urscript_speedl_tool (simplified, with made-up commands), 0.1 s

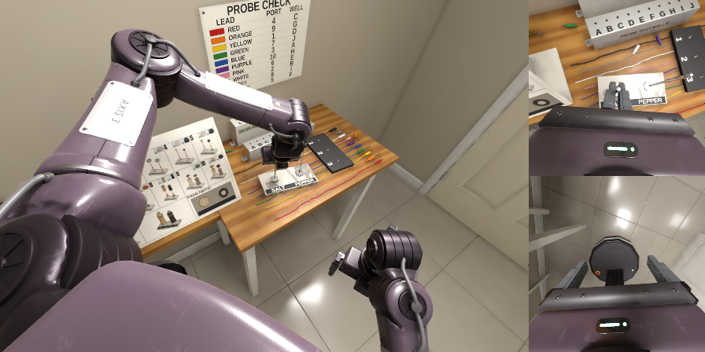R 221 587 155, 0 100 0, 84 0 -55, 110. L 38 541 533, -9 83 55, 99 0 16, 4. Base. Head 33 49. Camera 677, 0 76 65, 100 0 0

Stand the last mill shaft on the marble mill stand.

right: speedl(in_tool([0.000, 0.000, 0.000, 0.00, 0.00, 0.00]), a=5)
right: rq_move(0)
left: speedl(in_tool([0.018, 0.002, 0.018, 0.00, 0.00, 0.00]), a=5)
left: rq_move(255)
set_base([0.000, 0.000, 0.00])
set_head([0.00, 0.00])
